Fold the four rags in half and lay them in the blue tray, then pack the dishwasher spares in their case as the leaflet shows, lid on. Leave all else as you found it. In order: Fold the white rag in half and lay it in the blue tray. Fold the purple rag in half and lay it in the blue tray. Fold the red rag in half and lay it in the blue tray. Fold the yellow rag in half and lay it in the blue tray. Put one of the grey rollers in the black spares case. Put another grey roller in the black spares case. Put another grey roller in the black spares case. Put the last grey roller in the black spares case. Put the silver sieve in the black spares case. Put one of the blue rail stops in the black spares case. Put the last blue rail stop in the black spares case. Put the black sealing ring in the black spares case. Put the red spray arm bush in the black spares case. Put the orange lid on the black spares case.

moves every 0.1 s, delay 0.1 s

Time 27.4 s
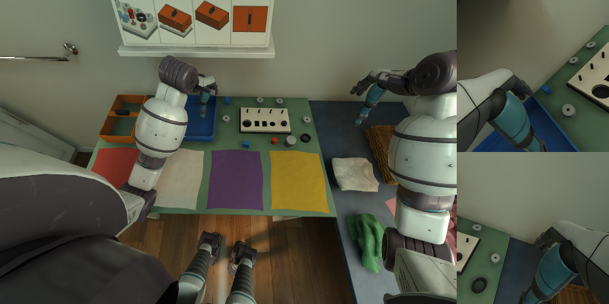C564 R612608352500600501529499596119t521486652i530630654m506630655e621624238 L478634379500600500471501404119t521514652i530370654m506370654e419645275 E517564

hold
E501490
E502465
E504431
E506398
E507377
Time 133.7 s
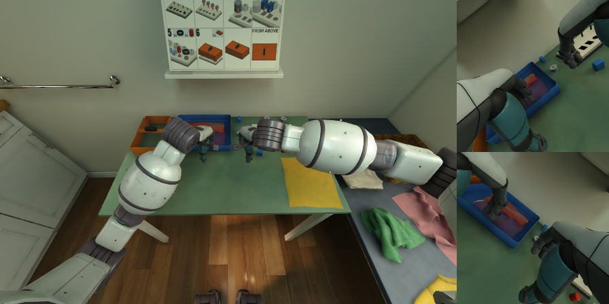C552 R523638363499600504483495598077t521509654i530607655m506607655e638579295 L481638362501600504483504402077t521491654i530393655m506393654e408642261 E500552

R547499482498501499500e535482464 L547499483
R548501484e534481463 L548500485499500500500
R548499487499501500500e532479461 L548499487499500501500
R548501488e530478460 L548501488e533503513
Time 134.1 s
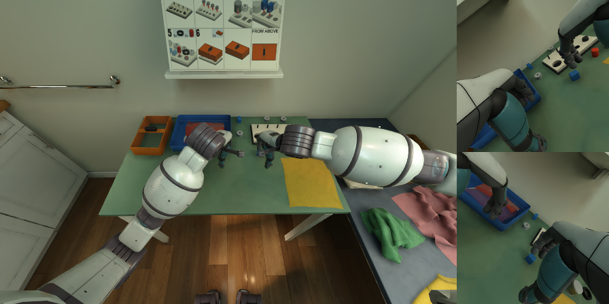C552 R543638356500600503484497599077t521509654i530607655m506607655e652572279 L500638356500600503483503402077t521491654i530393655m506393654e422645264 E500552

R548500489499501500500 L549500490499501500500e521495522
R549501490 L549501492e512489530
R549500492499501500500 L549500494e506481539
R549502492 L549502493e512483535
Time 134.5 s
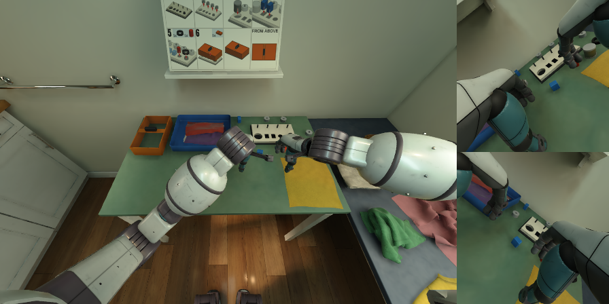C552 R563638352500600502485498599077t521509654i530607655m506607655e663562263 L521638353500600502482502402077t521491654i530393655m506393654e428641276 E500552

R549503492499501500500 L548503493499501500500e525491523
R549505492499501500500 L549505493e537499511
R550505493 L550505493e540500506
R549507493 L549507493e539500503
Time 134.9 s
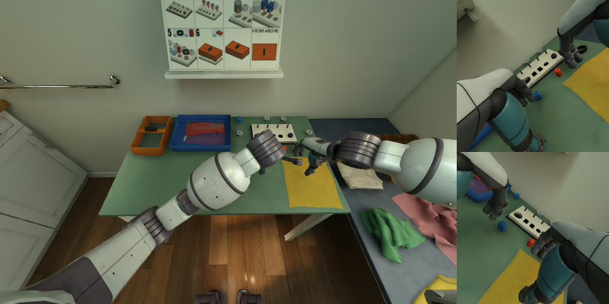C552 R583640349500600501486499599077t521509654i530607655m506607655e669553247 L541640350499600501482501402077t521491654i530393655m506393654e441639283 E500552

R548509493500501500500 L548509494e538499502
R547513493 L547513494e536499500
R545516493499501500500 L546516494500501499500e532498500
R541520494 L541520494e520493508
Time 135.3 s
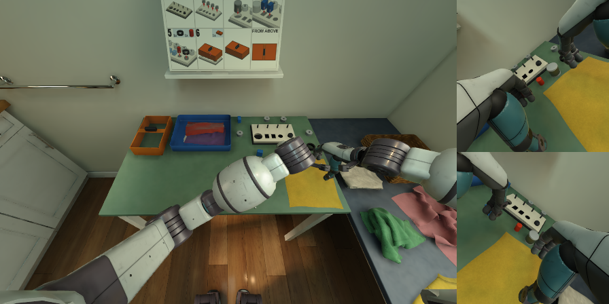C552 R602645346500600501487499599077t521509654i530607655m506607655e672546236 L561645348500600501481501402077t521491654i530393655m506393654e457638283 E500552

R534523494500501500500 L534523495e509487518
R525524496 L525524497e501486520
R518524497 L517524498e498488517
R512522498 L510523498e494491514
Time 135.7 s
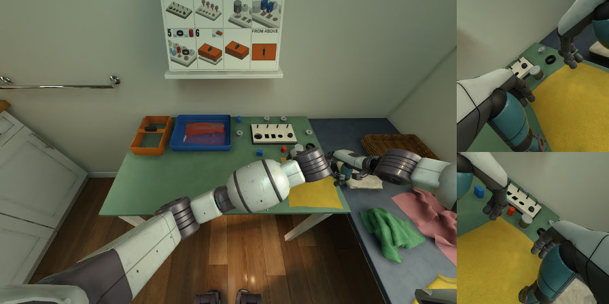C552 R614655345500600501488499599077t521509654i530607655m506607655e672545233 L572655346499600501481501402077t521491654i530393655m506393654e459633291 E500552

R507520499 L506520499e495496507
R503515500 L503515500e497500500
R501511500501500500500 L501511500e498502497
L500506500
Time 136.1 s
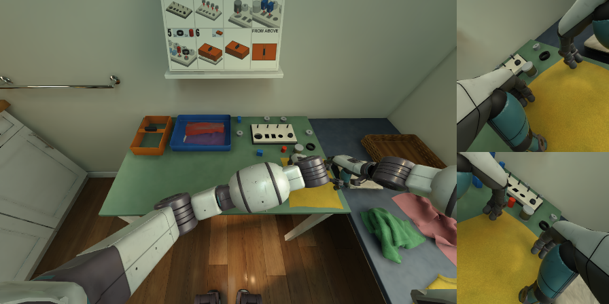C552 R616661344500600501487499599077t521509654i530607655m506607655e672547235 L574661346500600501481501402077t521491654i530393655m506393654e458632292 E500552

R500503499
hold
hold
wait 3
Re500504497
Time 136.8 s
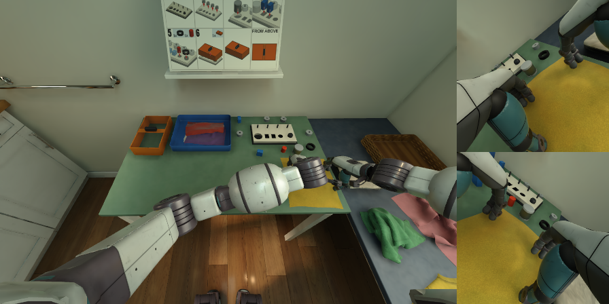C552 R616662344500600502488498599077t521509654i530607655m506607655e672547235 L574662346500600501481501402077t521491654i530393655m506393654e458632292 E500552

hold
hold
R500498501
Re500503497
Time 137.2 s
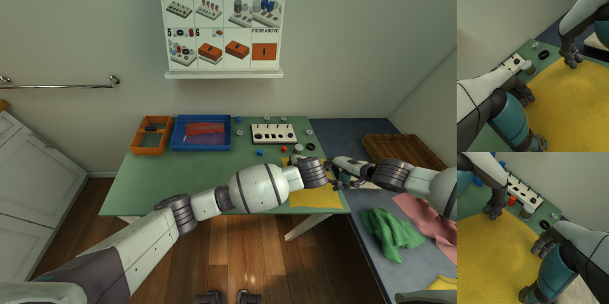C552 R616662344500600502487498599077t521509654i530607655m506607655e672548234 L574662346500600501481501402077t521491654i530393655m506393654e458632292 E500552

hold
Re500506495
hold
hold
